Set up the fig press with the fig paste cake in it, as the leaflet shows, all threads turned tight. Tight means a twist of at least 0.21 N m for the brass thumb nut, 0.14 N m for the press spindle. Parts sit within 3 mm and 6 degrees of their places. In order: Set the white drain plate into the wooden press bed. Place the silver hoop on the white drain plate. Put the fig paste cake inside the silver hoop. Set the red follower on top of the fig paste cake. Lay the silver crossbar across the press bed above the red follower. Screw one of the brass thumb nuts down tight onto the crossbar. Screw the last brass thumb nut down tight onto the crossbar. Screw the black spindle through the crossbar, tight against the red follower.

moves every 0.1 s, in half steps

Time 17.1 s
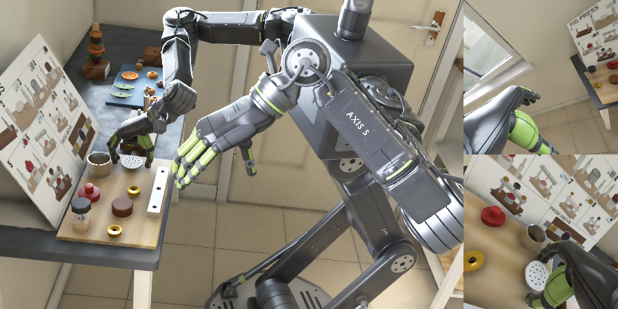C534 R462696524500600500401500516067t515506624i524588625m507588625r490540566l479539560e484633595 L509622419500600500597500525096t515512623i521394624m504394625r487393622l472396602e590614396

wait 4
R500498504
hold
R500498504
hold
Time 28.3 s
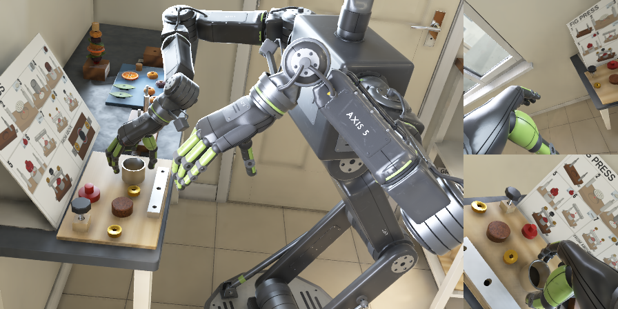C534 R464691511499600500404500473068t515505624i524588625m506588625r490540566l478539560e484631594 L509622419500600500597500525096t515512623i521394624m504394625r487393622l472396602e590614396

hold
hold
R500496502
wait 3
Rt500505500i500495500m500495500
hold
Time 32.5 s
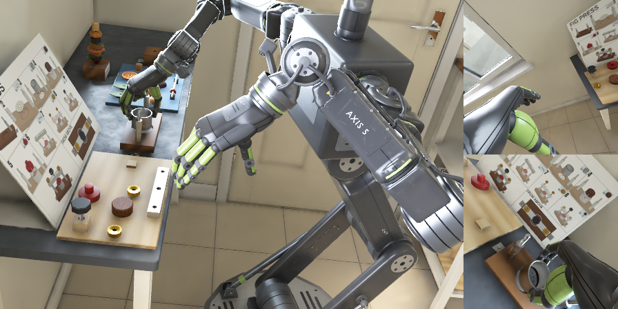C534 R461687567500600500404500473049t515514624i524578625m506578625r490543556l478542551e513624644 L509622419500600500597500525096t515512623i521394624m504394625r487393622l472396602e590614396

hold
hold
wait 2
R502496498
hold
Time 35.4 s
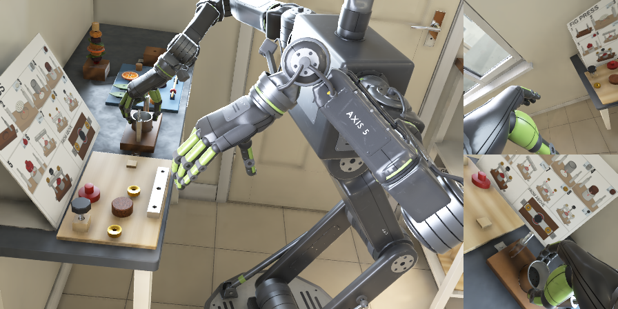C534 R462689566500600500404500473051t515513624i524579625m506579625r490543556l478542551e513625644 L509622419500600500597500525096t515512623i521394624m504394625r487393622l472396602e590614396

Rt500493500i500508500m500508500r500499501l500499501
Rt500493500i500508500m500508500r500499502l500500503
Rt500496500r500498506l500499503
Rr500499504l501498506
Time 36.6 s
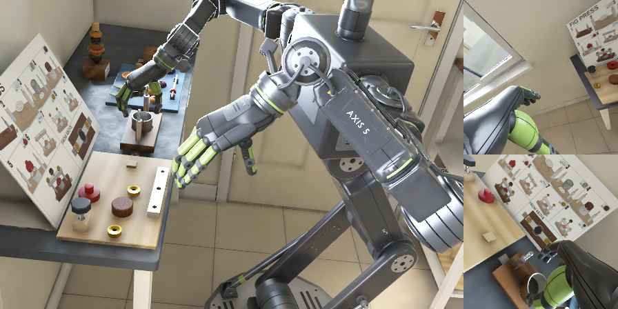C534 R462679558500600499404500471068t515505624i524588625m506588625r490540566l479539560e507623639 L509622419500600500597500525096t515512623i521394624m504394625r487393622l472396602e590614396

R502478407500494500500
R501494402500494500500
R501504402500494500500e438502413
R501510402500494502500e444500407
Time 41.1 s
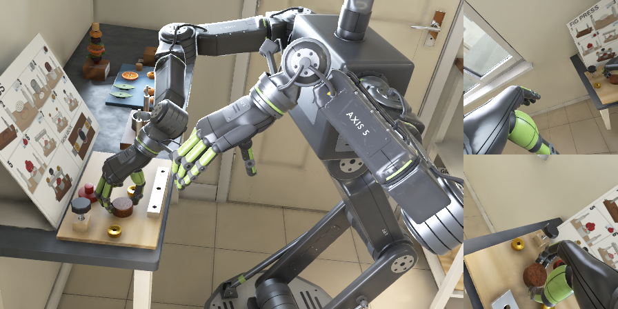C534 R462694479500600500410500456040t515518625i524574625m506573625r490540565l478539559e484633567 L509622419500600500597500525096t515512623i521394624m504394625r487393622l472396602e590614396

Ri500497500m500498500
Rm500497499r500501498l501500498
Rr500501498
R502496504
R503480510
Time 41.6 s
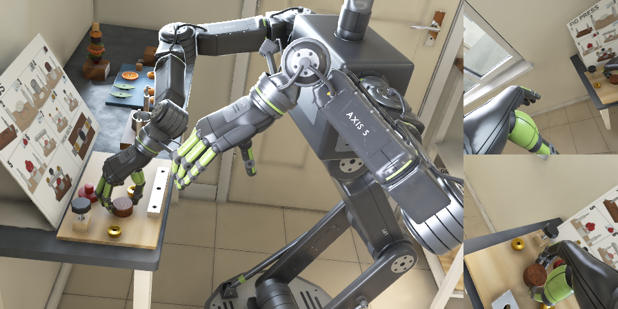C534 R463693480500600500410500456039t515518625i524573626m506572625r490541562l479539556e484633567 L509622418500600500597500525096t515512623i521394624m504394625r487393622l472396602e590614396

R504464520
R508460545
R514462571
R518466589
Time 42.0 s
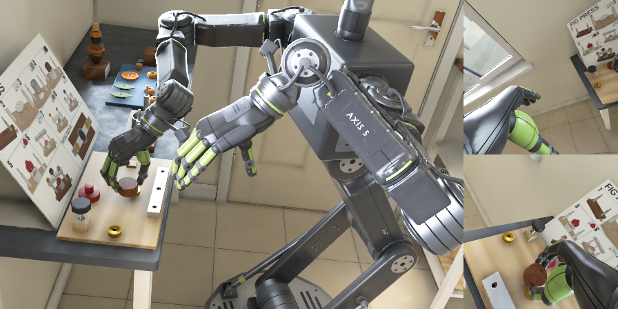C534 R464685491500600500410500456038t515519625i524572626m506571625r490541562l479539556e482628576 L509622419500600500597500525096t515512623i521394624m504394625r487393622l472396602e590614396

R520466595
R521466597
R521466597
R521466597
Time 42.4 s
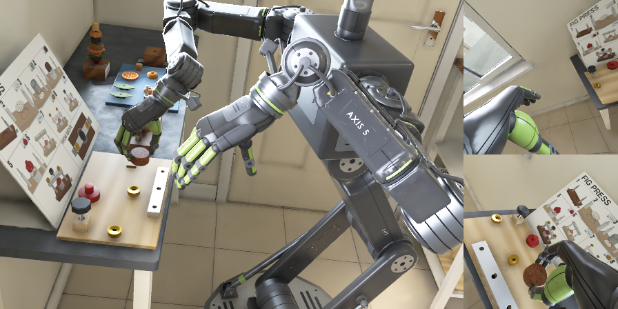C534 R468678512499600500410499456038t515519625i524572626m506571625r490541562l479539556e483624597 L509622419500600500597500525096t515512623i521394624m504394625r487393622l472396602e590614396

R521464597
R519464597t501505499i499497499m500498500l500501499
R519466597
R517466597
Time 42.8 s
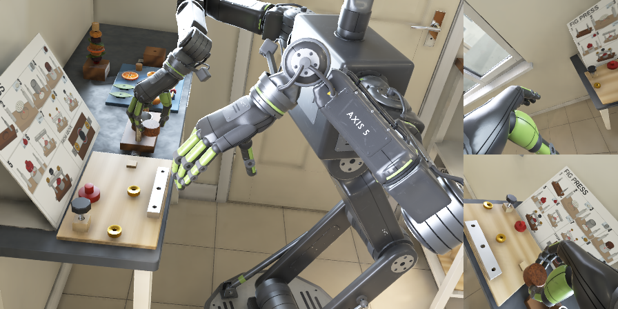C534 R472671533499600500410499456037t515519624i524572625m506571625r490541562l479540556e491620618 L509622419500600500597500525096t515512623i521394624m504394625r487393622l472396602e590614396

R514468595
R506476590500500498500
R497488585
R485506578
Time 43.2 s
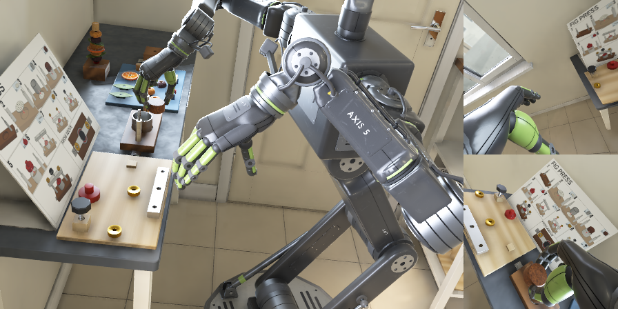C534 R472667550499600500410499456037t515520624i524572625m506571625r490541562l479540555e505618638 L509622419500600500597500525096t515512623i521394624m504394625r487393622l472396602e590614396

R474524571
R463540563
R461550554
R471550537
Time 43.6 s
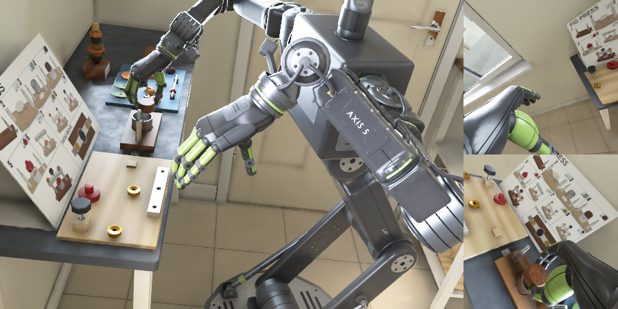C534 R463676565500600500410500456036t515520624i523572625m506571625r490541562l479540555e515621646 L509622419500600500597500525096t515512623i521394624m504394625r487393622l472396602e590614396

R484538522
R495520508
hold
hold
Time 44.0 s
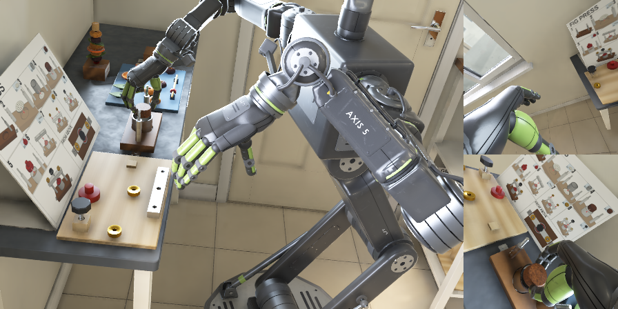C534 R462681567500600500410500456036t515520624i523572625m506571625r490541562l479540555e517623647 L509622419500600500597500525096t515512623i521394624m504394625r487393622l472396602e590614396

hold
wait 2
Rt499504499i500498500
R502498498
hold
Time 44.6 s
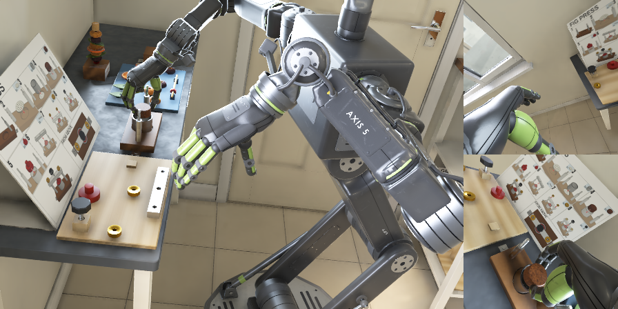C534 R462681566499600500410500456036t515520624i524572625m506571625r490541562l479540555e516623646 L509622419500600500597500525096t515512623i521394624m504394625r487393622l472396602e590614396

hold
hold
R500500502
R498504504500500498500
R498506504
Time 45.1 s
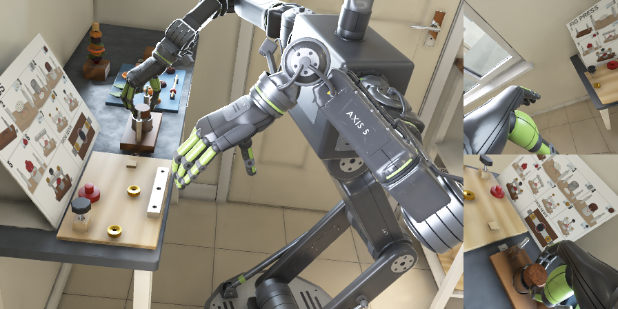C534 R461681567500600500410500456036t514520624i524572625m506571625r490541562l479540555e516623646 L509622419500600500597500525096t515512623i521394624m504394625r487393622l472396602e590614396

R500506502
R502506500
R502506500
R502504500
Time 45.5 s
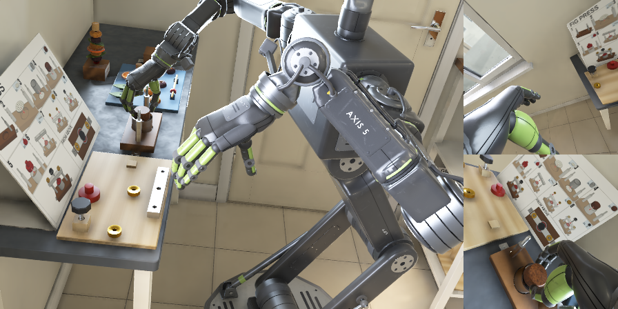C534 R461683567500600500410500456036t514520624i524572625m506571625r490541562l479540555e516623646 L509622419500600500597500525096t515512623i521394624m504394625r487393622l472396602e590614396

R502504502
R502504502t501503500m500498499
hold
hold
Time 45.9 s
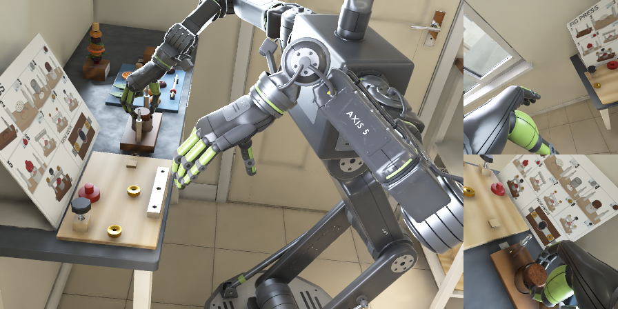C534 R461684567500600500410500456036t515520624i524572625m506570625r490541562l479540555e516624646 L509622419500600500597500525096t515512623i521394624m504394625r487393622l472396602e590614396

hold
Rt500502500i500499500m500499500
Rt500501500i500499500m500500501
Rt500498500i500502500m500502500
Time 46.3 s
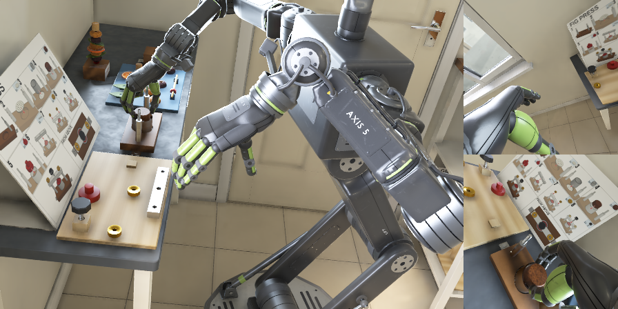C534 R461684567500600500410500456037t515519624i524572625m506571625r490541562l479540555e516624646 L509622419500600500597500525096t515512623i521394624m504394625r487393622l472396602e590614396

Rt500496500i500504500m500504500
Rt500491500i500511500m500511500r500500501l500500501
Rt500493500i500509500r500500502l500500502
Rr500499503
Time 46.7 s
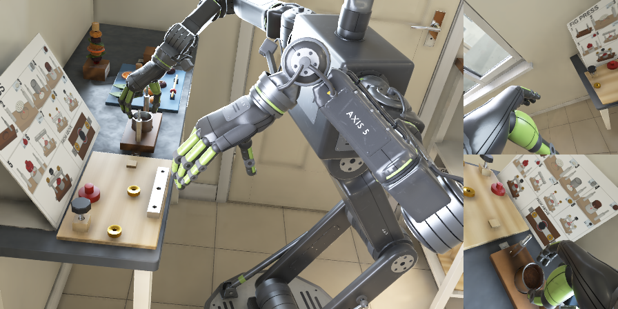C534 R461684567500600500410500456055t515512624i524582625m506581625r490541563l479540557e516624646 L509622419500600500597500525096t515512623i521394624m504394625r487393622l472396602e590614396

Rt500499500r500500502l500500502
Rr500500502
Rr500500502
Rl500499501
hold
R502490498
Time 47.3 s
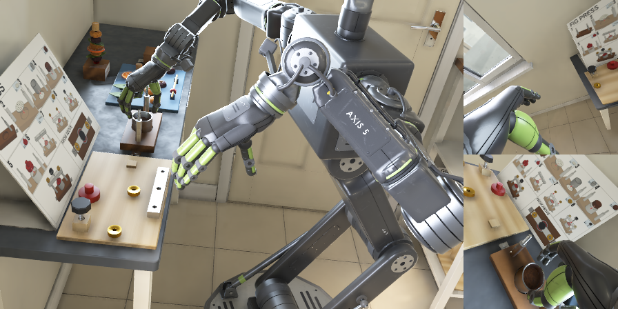C534 R461684567501600500410501457056t515511624i524582625m506582625r490540566l478539559e516624646 L509622419500600500597500525096t515512623i521394624m504394625r487393622l472396602e590614396

R502472496
R502464482
R502472458500504500500
R500482434e442492455
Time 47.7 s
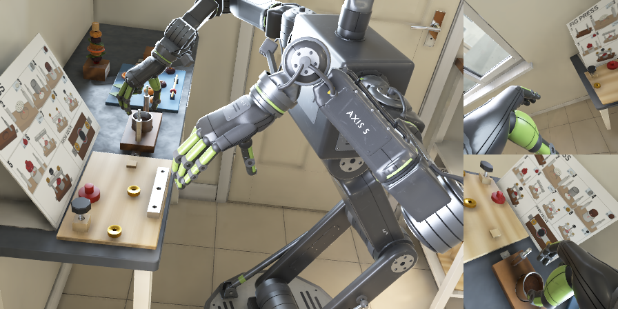C534 R461678560501600500409500458056t515511624i524582625m506582625r490540566l478539559e512623643 L509622419500600500597500525096t515512623i521394624m504394625r487393622l472396602e590614396

R501488416500504502500e430494438
R500490408500506502500
R502494403500506500500
R502498405500506500500
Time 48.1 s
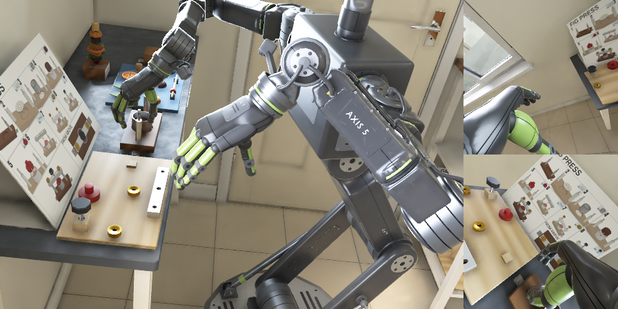C534 R461677542501600500408501461056t515511624i524582625m506582625r490540566l478539559e497622627 L509622419500600500597500525096t515512623i521394624m504394625r487393622l472396602e590614396

R502502405500506502500
R498506406500506502500
R494508406500506502500
R486508407500506502500
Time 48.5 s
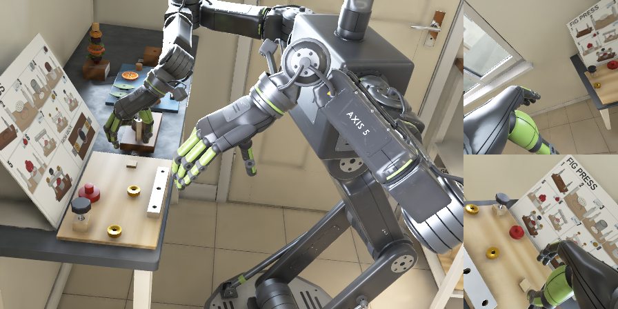C534 R461679517500600501406500466056t515511624i524582625m506582625r490540566l478539559e486625606 L509622419500600500597500525096t515512623i521394624m504394625r487393622l472396602e590614396

R474508410498506502500
R460508415498506500500
R449508424500506500500
R444508431500504502500
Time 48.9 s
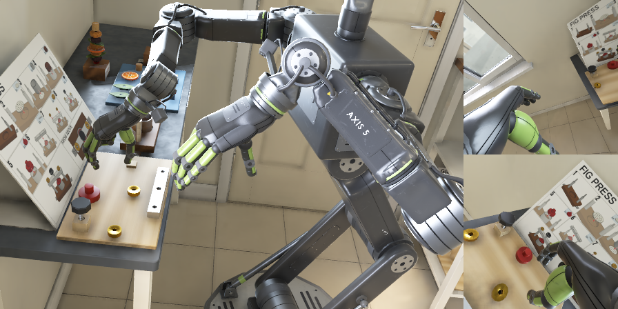C534 R453681501501600501405501470056t515511624i524582625m506582625r490540566l478539559e482626585 L509622418500600500597500525096t515512623i521394624m504394625r487393622l472396602e590614396

R444510437498504502500
R453514450498504502500
R469520471
R485518487
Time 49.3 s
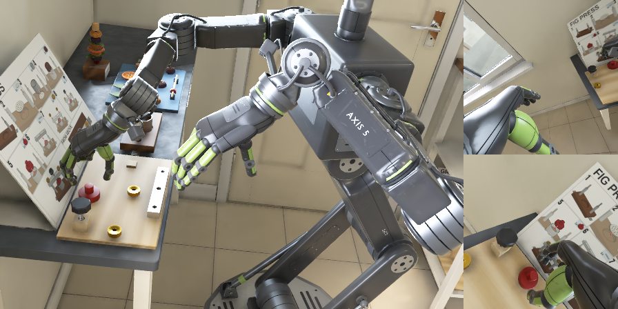C534 R443685488500600501404500472056t515511624i524582625m506582625r490540566l478539559e483628571 L509622418500600500597500525096t515512623i521394624m504394625r487393622l472396602e590614396

R494508499
hold
hold
hold
hold
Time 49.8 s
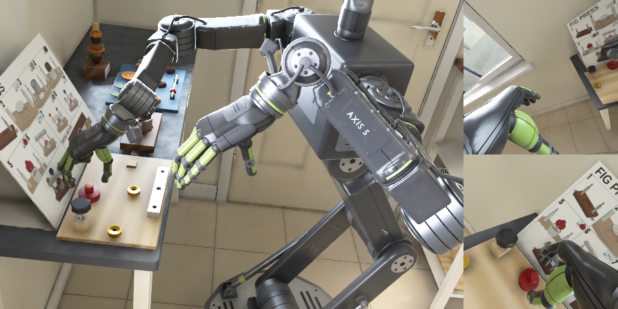C534 R442686488500600500404500472056t515511624i524582625m506582625r490540566l478539559e483629570 L509622419500600500597500525096t515512623i521394624m504394625r487393622l472396602e590614396

hold
R502498504
hold
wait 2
R502510504t500511500i500489500m500489500
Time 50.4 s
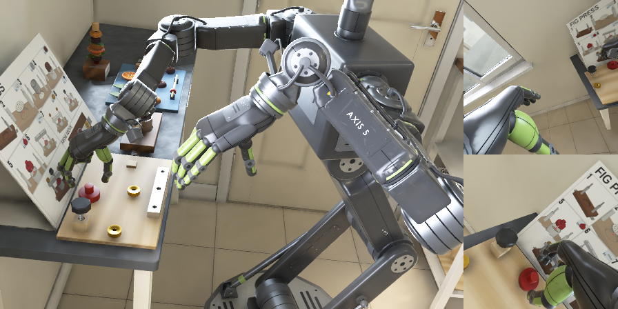C534 R442686488500600500404500472056t515511624i524582625m506582625r490540566l478539559e483629571 L509622419500600500597500525096t515512623i521394624m504394625r487393622l472396602e590614396

R501520506t500504500i500498500m500498500r500500499
R501524506t500504500i500498500m500498500r500500498l501500499
R500518504t500504500i500495500m500496500r499500500l501500501
R502510502t500504500i500495500
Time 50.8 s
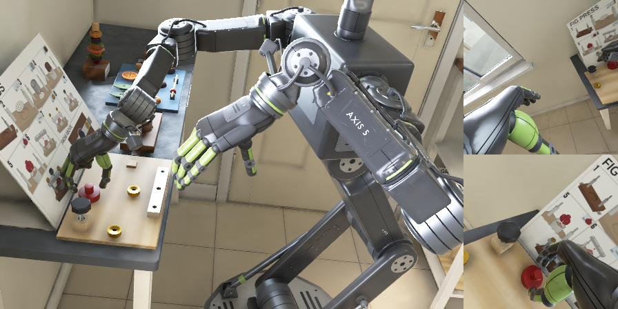C534 R442691489500600500404500472045t515517625i524577626m506577626r490540565l479539559e483632571 L509622419500600500597500525096t515512623i521394624m504394625r487393622l472396602e590614396

Rt500504500i500495500r500500501l500500501
Rm500498499
Rt500504499i500497499m500498499r500500498l500500498
Rt500502500i500498500r500500499l500500499
Rt500504500i500495500m500496500r500500501l500500501
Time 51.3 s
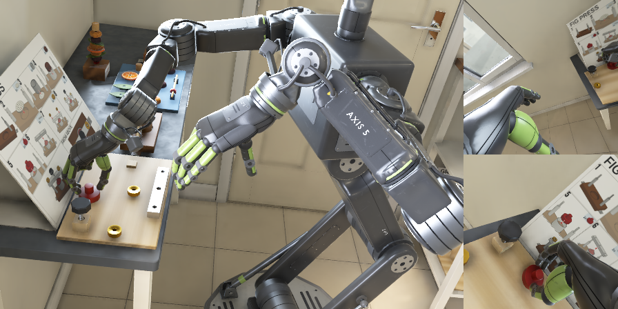C534 R442692489500600500404500472032t515523624i524570625m506570625r490540565l479539559e483632570 L509622419500600500597500525096t515512623i521394624m504394625r487393622l472396602e590614396

Rt500503500r500500501l500500501
Rt500504500i500495500m500496501
Rt500504500i500495500m500496500
Rt500504500i500495500m500495500
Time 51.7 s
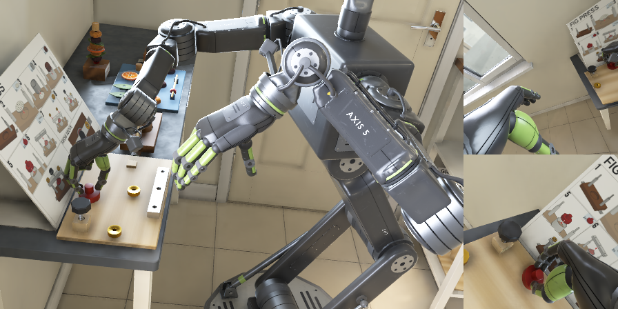C534 R442692489500600500404500472022t515528624i524564625m506565625r490540566l478539560e483632570 L509622419500600500597500525096t515512623i521394624m504394625r487393622l472396602e590614396

Rt500504500i500495500m500495500
Rt500504500i500495500m500495500
Rt500504500i500495500m500495500
Rt500499500i500494500m500495500
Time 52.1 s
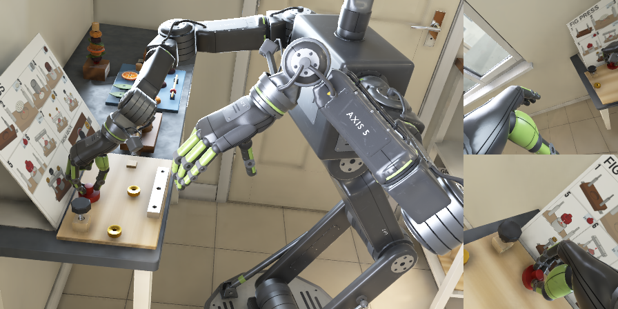C534 R442692489500600500404500472014t515530625i524559626m506560626r490540566l478539560e483632570 L509622419500600500597500525096t515512623i521394624m504394625r487393622l472396602e590614396

Rt500503499i499498499m500499499
Rt501508498i499498499m500498499r500500498l501500499
Rt501514496i499497498m500497498r500500497l501500497
Ri499495498
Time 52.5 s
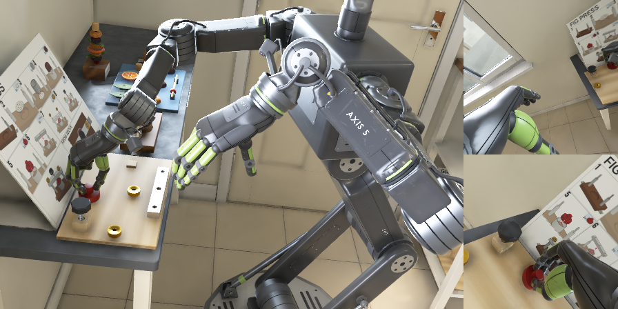C534 R442692489500600500404500472013t515532624i524559626m506560625r490540564l479539558e483632571 L509622419500600500597500525096t515512623i521394624m504394625r487393622l472396602e590614396

Ri499494498m500494498r500500497l501500497
Rr500500497
Rt501511497l500500498
Rr500500497l500500498
hold
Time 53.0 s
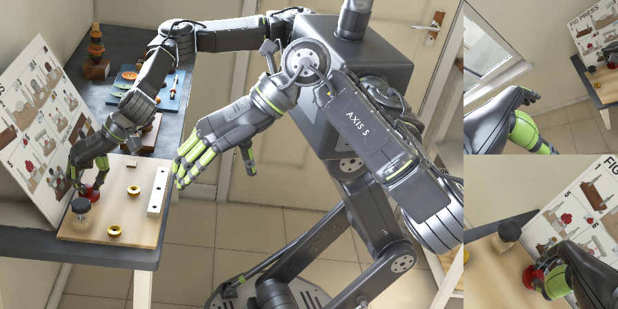C534 R442692489500600500404500472012t515532624i524559625m507560626r490540560l479539554e483632571 L509622419500600500597500525096t515512623i521394624m504394625r487393622l472396602e590614396

R502494504m499494497r500501497l500501498
R503482510
R502468520
R504468544r500501498l500501498
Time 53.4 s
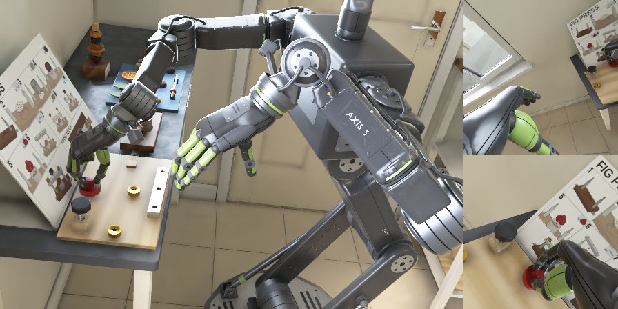C534 R442687492499600500404500472012t515532624i524559625m506559625r490541558l479540553e483630573 L509622418500600500597500525096t515512623i521394624m504394625r487393622l472396602e590614396

R504476570
R506484588
R506484596r499501499l500501499
R509484598
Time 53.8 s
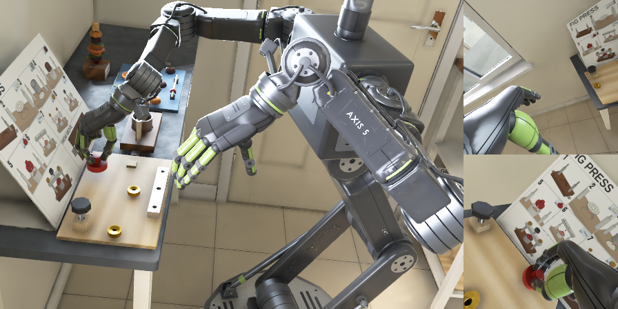C534 R443684508499600500404499472012t515532624i524559625m506559625r490542556l478541551e483627591 L509622419500600500597500525096t515512623i521394624m504394625r487393622l472396602e590614396

R509484598500500498500
R509484598
R509484598
R509484598
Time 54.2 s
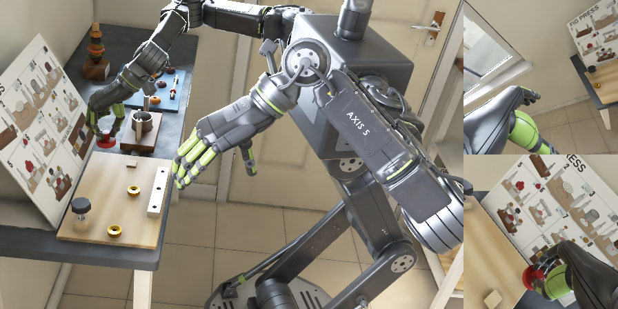C534 R444681532499600500404499472012t515532624i524559625m506559625r490542556l478542551e488625611 L509622419500600500597500525096t515512623i521394624m504394625r487393622l472396602e591614396

R509484598
R513484597
R518486593
R531486582
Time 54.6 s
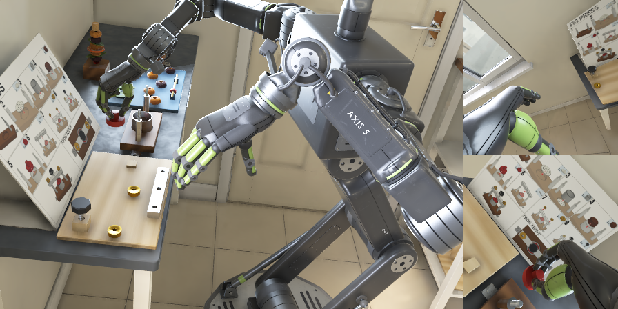C534 R446678551499600500404499472012t515532624i524559625m506559625r490542556l478542551e498623629 L509622419500600500597500525096t515512623i521394624m504394625r487393622l472396602e591614396

R544488570
R557490559
R563494549500502498500
R551506532
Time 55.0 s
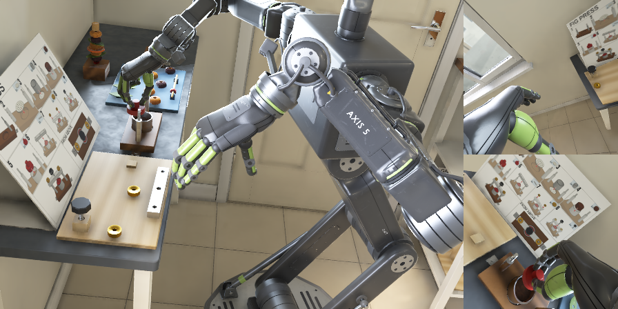C534 R459676565499600500404499473012t515532624i524559625m506559625r490542556l478542551e511622642 L509622419500600500597500525096t515512623i521394624m504394625r487393622l472396602e590614396

R532516517t500511497r500501500
R513512507
hold
hold
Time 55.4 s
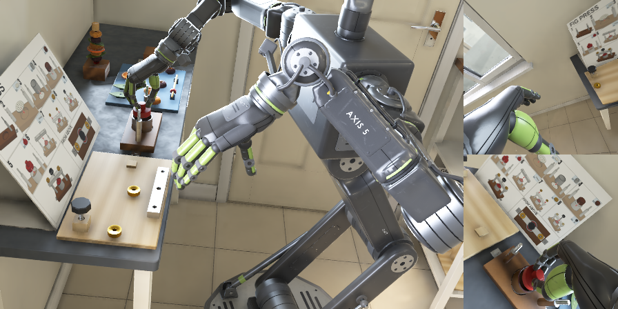C534 R461678566500600500404500473012t515532624i524558625m506559625r490543556l478542550e514623645 L509622419500600500597500525096t515512623i521394624m504394625r487393622l472396602e590614396

hold
hold
R504500500
R504504500
R502506498
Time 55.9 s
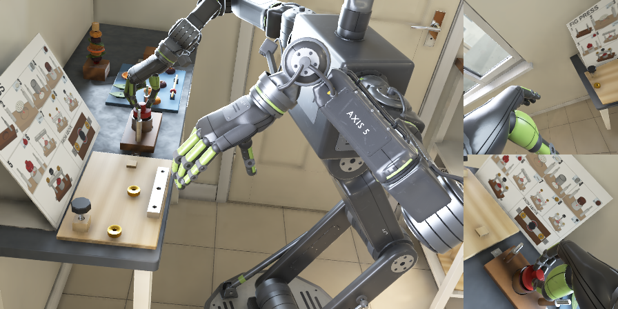C534 R462679566500600500404500473012t515532624i524558625m506559625r490543556l478542550e514623644 L509622419500600500597500525096t515512623i521394624m504394625r487393622l472396602e590614396

R502504498
R502506500
R502508502
R502508502
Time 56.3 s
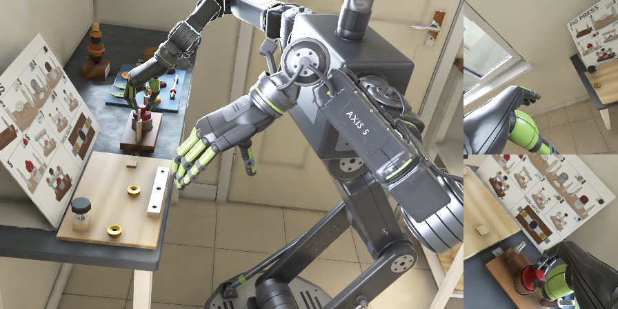C534 R462681566500600500404500473012t515532624i524558625m506559625r490543556l478542550e513623644 L509622419500600500597500525096t515512623i521394624m504394625r487393622l472396602e590614396

R502508502
R502508500
R502508500
R502508500
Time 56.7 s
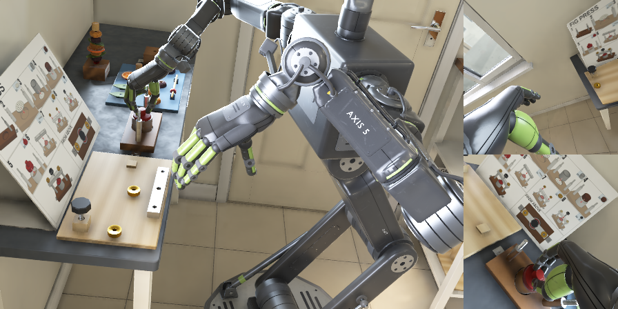C534 R462683566500600500404500473012t515532624i524558625m506559625r490543556l478542550e513624644 L509622419500600500597500525096t515512623i521394624m504394625r487393622l472396602e590614396

R502508502
R502506502
R502504502
hold
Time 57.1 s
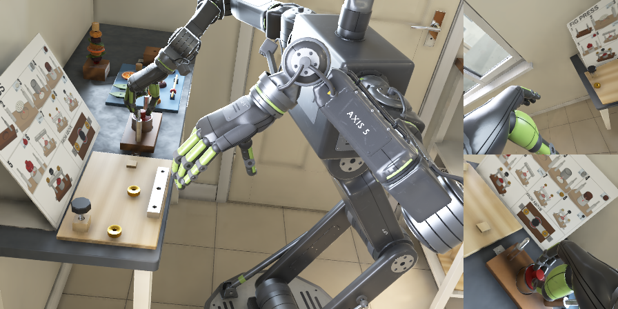C534 R462684566500600500404500473012t515532624i524558625m506559625r490543556l478542550e513625644 L509622419500600500597500525096t515512623i521394624m504394625r487393622l472396602e590614396

R502498502
hold
R500496500
hold
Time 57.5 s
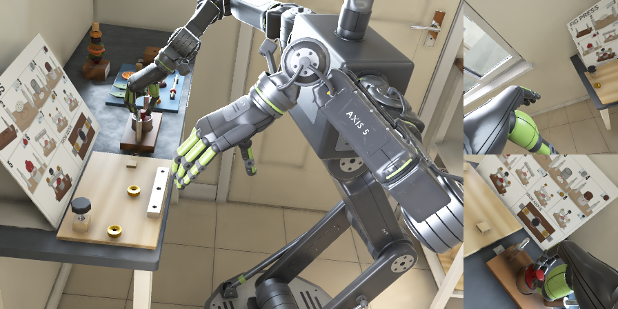C534 R462684566500600500404500473012t515532624i524558625m506559625r490543556l478542550e513625644 L509622419500600500597500525096t515512623i521394624m504394625r487393622l472396602e590614396

hold
R502498502
Rt500506499i499497499m500497499
Rt500501500i500499500m500499500
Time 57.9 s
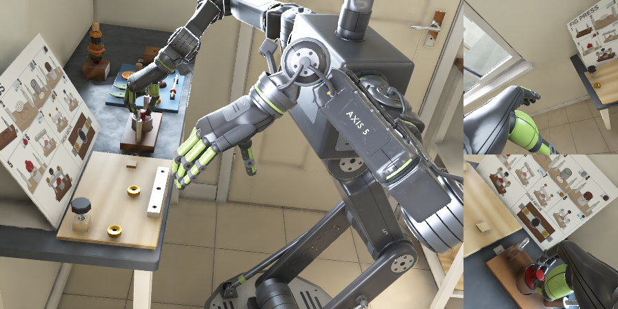C534 R462684566500600500404500473013t515531624i524558625m506559625r490543556l478542550e513625644 L509622419500600500597500525096t515512623i521394624m504394625r487393622l472396602e590614396

Rt500498500i500502500m500502500
Rt500496500i500504500m500504500
Rt500491500i501512500m500510500r500499502l500499501
Rt500490500i500513500m500512500r500498504l500499503
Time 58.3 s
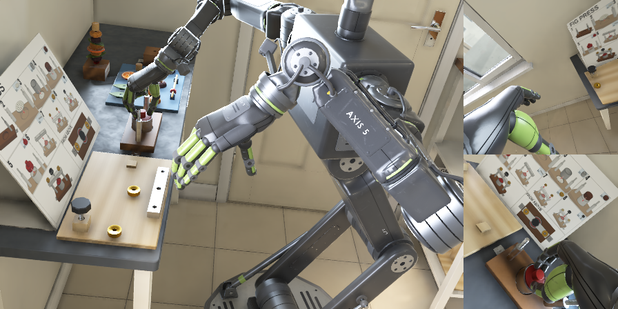C534 R462684566500600500404500473022t515527624i524563625m506564625r490543556l478542551e513625644 L509622419500600500597500525096t515512623i521394624m504394625r487393622l472396602e590614396

Rt500494500i500509500m500509500r500499503l501498506
Rr500499506l501499504
hold
Rt500501500r500500504l500500502
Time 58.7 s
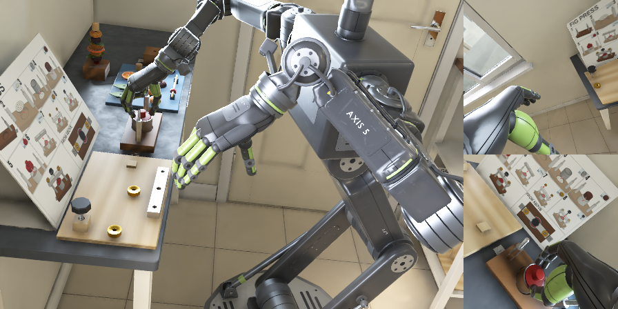C534 R462684566500600500404500473037t515521624i524572625m506573625r490541563l478540556e513625644 L509622419500600500597500525096t515512623i521394624m504394625r487393622l472396602e590614396

Rm501500500r500500502
Rr500500502
R504490500l500500502
R510470497r500500502
R523460490r500499501
